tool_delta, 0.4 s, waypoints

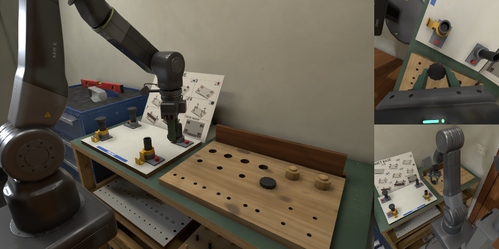R -56 310 690, 0 100 0, 13 0 99, 43. Base. Camera 443, -1 37 93, 100 4 0

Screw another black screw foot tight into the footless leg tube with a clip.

R583523481500501409490 B500500500
